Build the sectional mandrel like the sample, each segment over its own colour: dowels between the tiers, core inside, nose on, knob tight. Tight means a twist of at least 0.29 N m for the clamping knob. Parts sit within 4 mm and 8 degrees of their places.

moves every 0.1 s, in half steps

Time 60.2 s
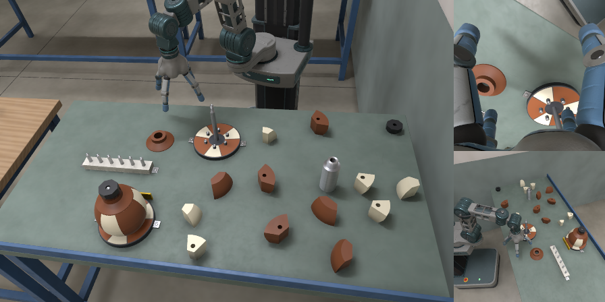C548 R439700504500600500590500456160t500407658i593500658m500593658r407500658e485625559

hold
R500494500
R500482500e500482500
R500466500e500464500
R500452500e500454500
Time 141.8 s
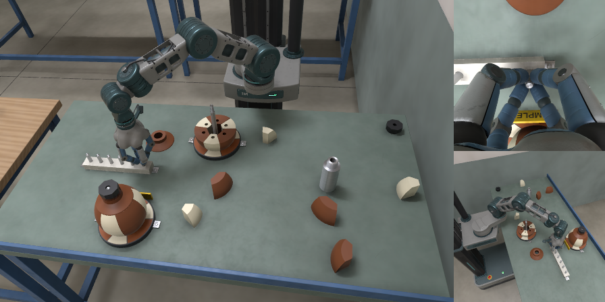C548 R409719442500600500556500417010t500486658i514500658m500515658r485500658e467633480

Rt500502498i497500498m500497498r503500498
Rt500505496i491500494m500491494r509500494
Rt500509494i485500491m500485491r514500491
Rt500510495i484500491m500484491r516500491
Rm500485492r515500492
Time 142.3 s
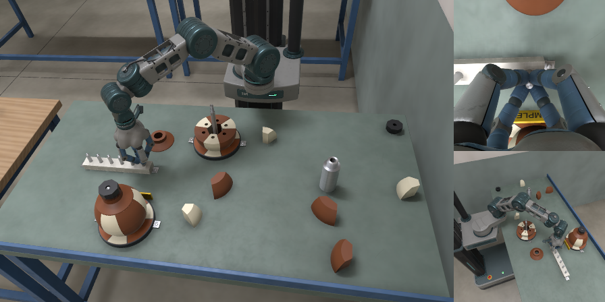C548 R409719442500600500556500417007t500488657i512500657m500513657r487500657e467633480

R500498500
R500486500
R501468502
R507450505501496502500
R519438510500492500500
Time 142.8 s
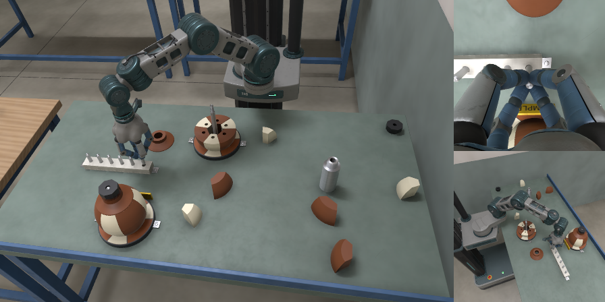C548 R410711443500600500558500419007t500488657i512500657m500513657r487500657e469630481

R544434522500484500500
R566436535502478499500
R585442543502476499500
R593454545502478499500
R599468549502480499500
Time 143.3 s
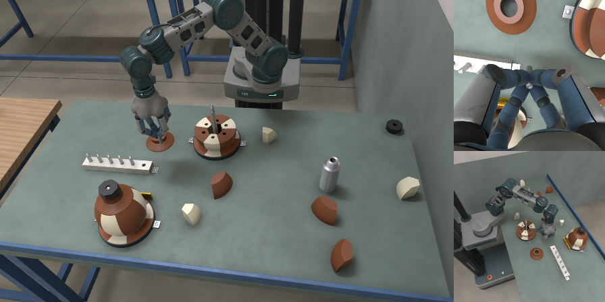C548 R430696453499600500572500431007t500488657i512500657m500513657r487500657e487617490

R604482549502482499500
R605498548502486499500
R599510544502492499500
R585518536502496499500
R570522528
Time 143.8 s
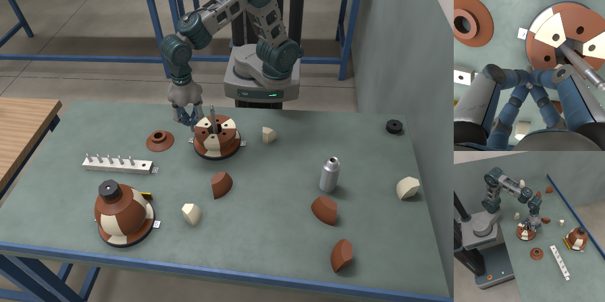C548 R455698464499600500578500438007t500488657i512500657m500513657r487500657e510609502

R551520523
R536514517
R520508507
hold
R500500500
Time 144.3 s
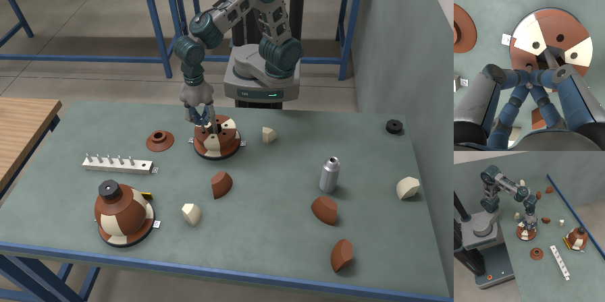C548 R462700466500600500578501438007t500488657i512500657m500513657r487500657e516608505

hold
hold
R500502500499500498500
R500506500498500496500
R498510501
R498512501
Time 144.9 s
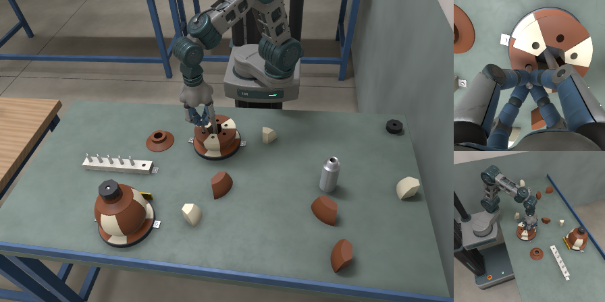C548 R462702467501600500578499438007t500488657i512500657m500513657r487500657e515608505

R500512500e498508501
R500510500
R500510500
R499512498
R500512500
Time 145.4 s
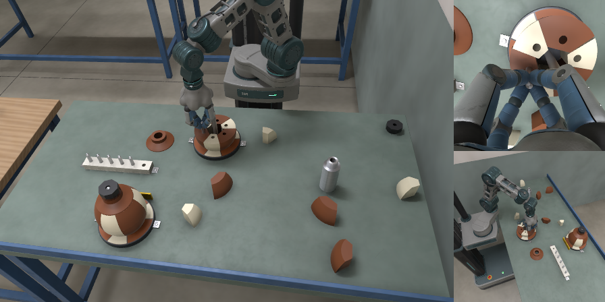C548 R461705466501600500578499438007t500488657i512500657m500513657r487500657e514609505

R501510502
R500510500
R500512500
R500512500
R500510500
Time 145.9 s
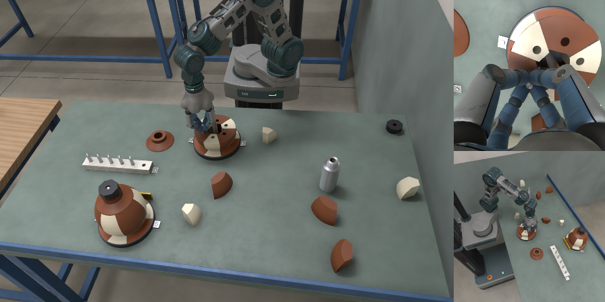C548 R462708466501600500578499438007t500488657i512500657m500513657r487500657e513610504

R500510500
R500510500
R500512500
R500512500
R500510500
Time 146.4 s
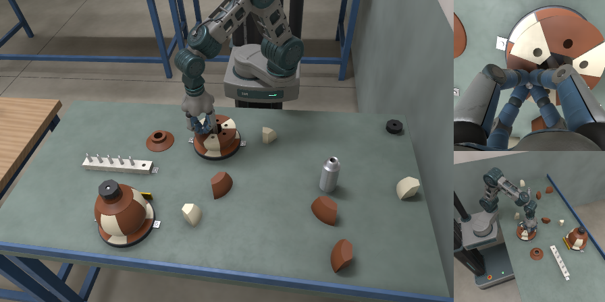C548 R462711466501600499578499438007t500488657i512500657m500513657r487500657e512610503

R500510500
R500510500
R500506500
R500500500
hold
hold
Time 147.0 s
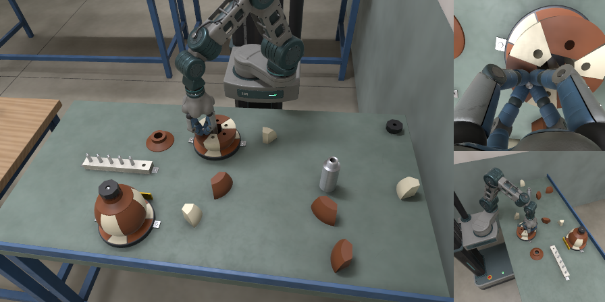C548 R462712466501600499578499438007t500488657i512500657m500513657r487500657e512611503

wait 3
Rt500506497i489500494m500489494r510500494
R500502500t500502499i497500498m500497498r503500498
Rt500499500i501500500m500501500r499500500
R500500500t500496500i504500500m500503500r497500500
Rt500495500i505500500m500504500r496500500
R500496500
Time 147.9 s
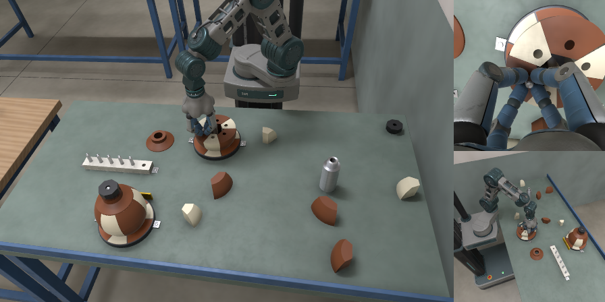C548 R462712466501600499578499438015t500483657i516500657m500517657r483500657e512611503

R497484499r497500500
R492474498t500499500i502500500
R471470488t500499500
R445470478
R418468469500504500500
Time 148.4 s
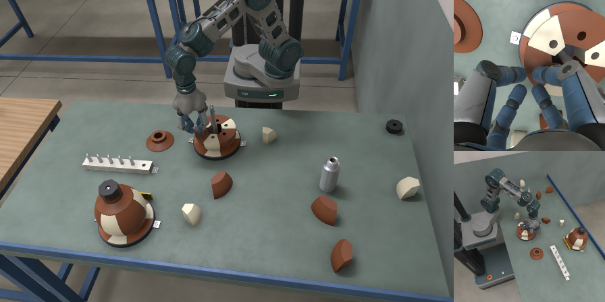C548 R453705463501600500578499438018t500481657i519500657m500518657r481500657e509611501

R401468465500508500500t500497500i503500500m500504500r497500500
R392476460500512500500
R387486459500516500500m500503500
R386496457500518500500
R387508459498518501500
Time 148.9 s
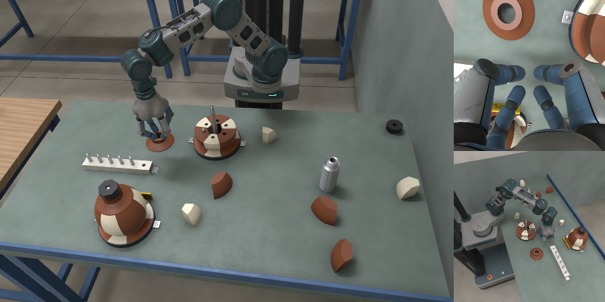C548 R424701452501600500569499428024t500479657i522500657m500522657r478500657e486618490

R391522461498518501500
R399530464499518503500
R415534469499516503500e425556470
R434536474499514503500
R457532483498510501500
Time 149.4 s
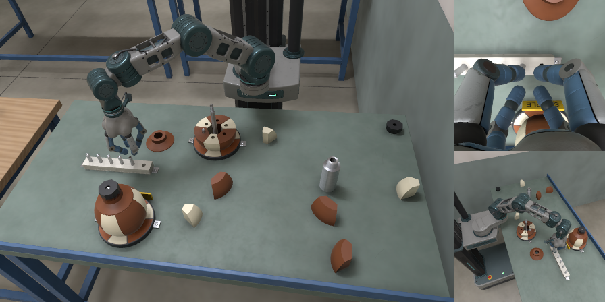C548 R402709444501600501558500419024t500479657i522500657m500522657r478500657e463632481

R472524490498506501500
R486512496
R497504499499502503500
hold
hold
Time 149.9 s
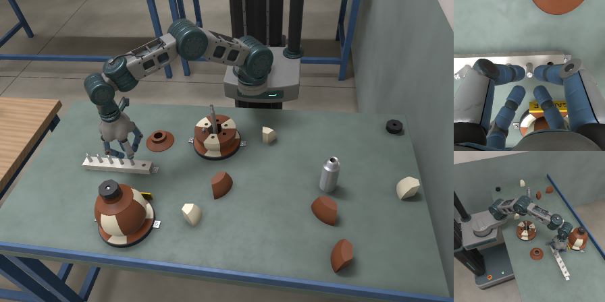C548 R399711444500600500556500417024t500479657i522500657m500522657r478500657e460634480

R500510500
R500520500
R500528500
R500528500498500501500t500504500i496500500m500495500r504500500
R500524500
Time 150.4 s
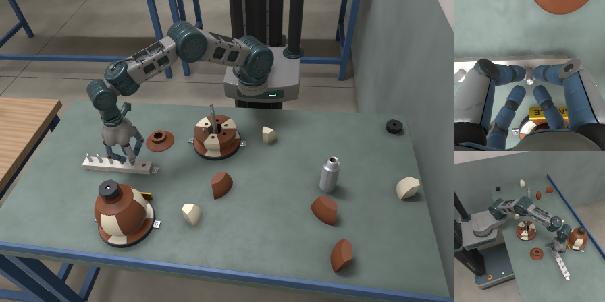C548 R399717444500600500556500417021t500480657i520500657m500520657r480500657e459636480

R500516500t500504500i495500500m500495500r504500500
R500508500t500504500i495500500m500495500r504500500
Rt500504500i495500500m500495500r504500500
R500500500t500504500i495500500m500495500r504500500
Rt500504500i495500500m500495500r504500500
Rt500499500i500500499m500500499r505500500
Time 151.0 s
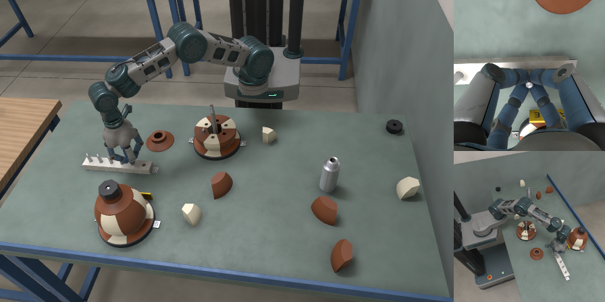C548 R399718444500600500556500417009t500486658i514500658m500514659r486500658e459636480

Rt500502498i496500497m500495497r503500498
Rt500506496i490500494m500489494r508500495
Rt500508496i488500494m500488494r509500494
R500498500t500507497
R500484500
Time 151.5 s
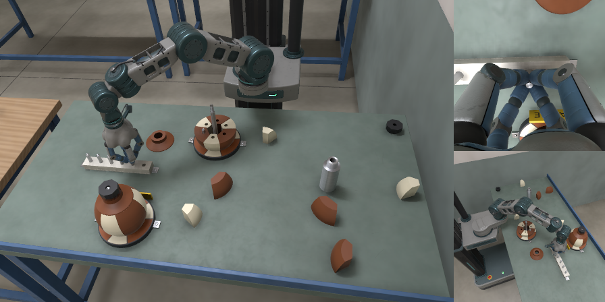C548 R399718444500600500556500417007t500487657i513500657m500513657r487500657e459636480

R503468501i490500495
R513452507500502500500
R528442514500504500500
R551440527500506500500
R575444539502508499500
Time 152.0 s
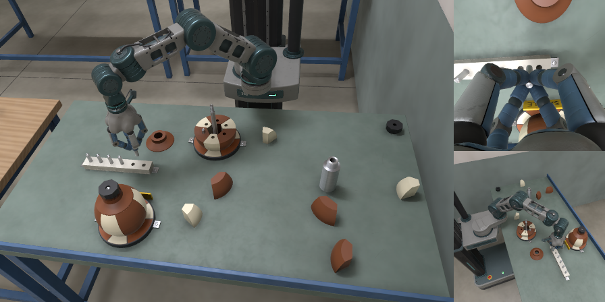C548 R407705448499600499553500415007t500487657i513500657m500513657r487500657e466628483

R591452546502510499500
R598460552501510497500t500508496i487500494m500487493r511500494
R602470554501510497500i486500493m500485492r513500493
R604478553502510499500t500509496
R606486554502510499500
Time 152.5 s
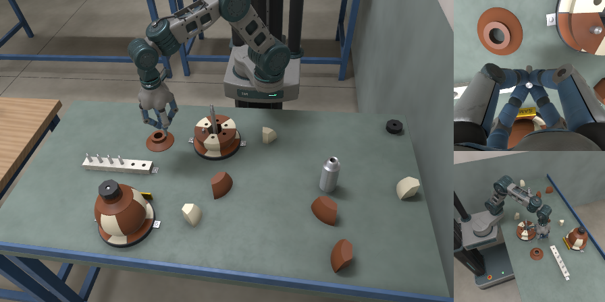C548 R433696461499600499545499411007t500487657i513500657m500513657r487500657e492614495

R605494555502510499500i486500492
R599502553502510499500
R595510549502510499500
R582514542501508497500
R565516533501506497500
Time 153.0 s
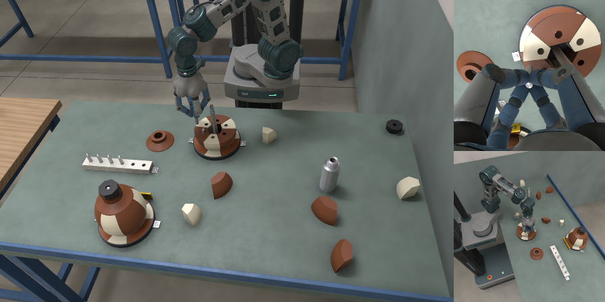C548 R458698474499600498537499407007t500487657i513500657m500513657r487500657e515607507

R545516524
R529514516
R514506509502500499500
R504502503
hold
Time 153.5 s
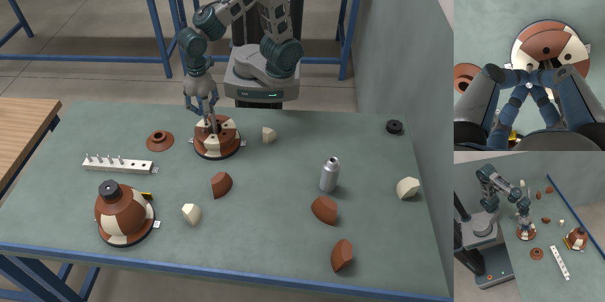C548 R463700477500600499537499407007t500487657i513500657m500513657r487500657e521606510

hold
hold
R500502500502500499500
R499506498
R499510498
R500510500
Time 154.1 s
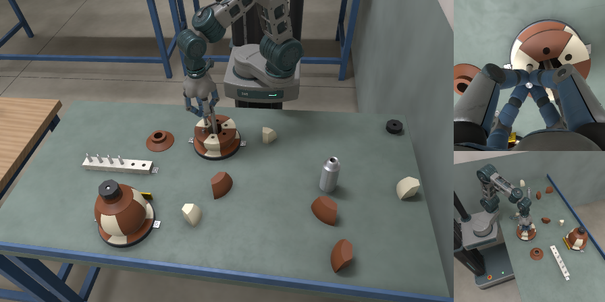C548 R463702477500600500537500407007t500487657i513500657m500513657r487500657e520607510

R501510502
R500512500
R500512500
R500510500
R500510500
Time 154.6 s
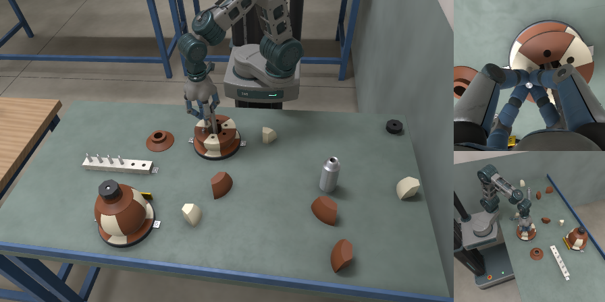C548 R463705477500600500537500407007t500487657i513500657m500513657r487500657e519607509

R500512500
R500512500
R500510500
R500510500
R500512500e496508502
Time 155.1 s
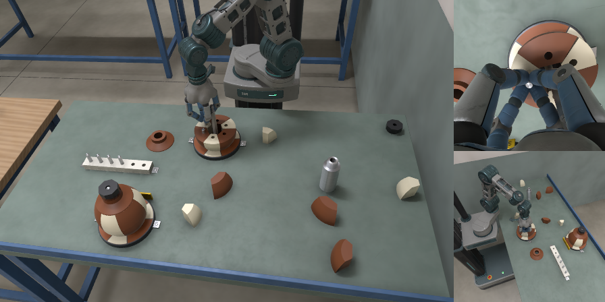C548 R463708477500600500537500407007t500487657i513500657m500513657r487500657e517607508

R500512500
R501510502
R498510501
R498510501
R500510500
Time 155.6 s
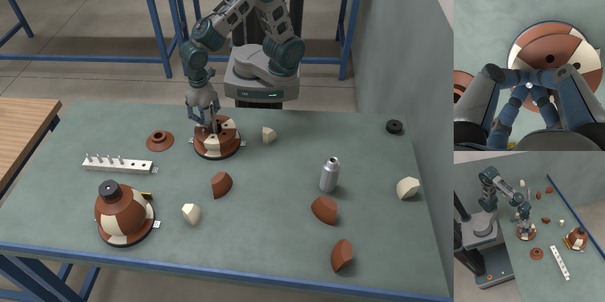C548 R463711477500600500537500407007t500487657i513500657m500513657r487500657e516609508

R500512500
R500512500
R500506500
R500500500
hold
hold
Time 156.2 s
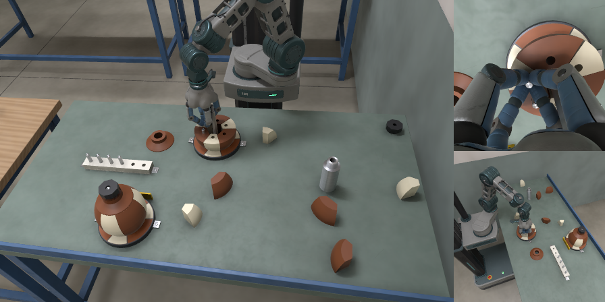C548 R463712477500600500537500407007t500487657i513500657m500513657r487500657e516609508

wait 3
Rt500506497i491500495m501490495r509500495
R500502500t500501499i498500499m500498499r502500499
Rt500498500i502500500m500502500r498500500
R500500500t500496500i503500500m500504500r496500500
Rt500496500i504500500m500505500r496500500
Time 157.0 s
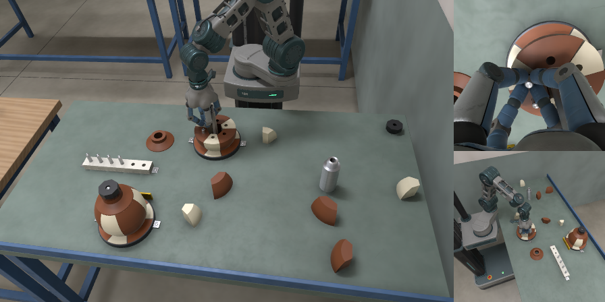C548 R463712477500600500537500407012t500484657i515500657m500515657r484500657e516609508

R500496500
R500486500r499500500
R496476500i502500500m500502500r499500500
R476472506t500499500
R451472506
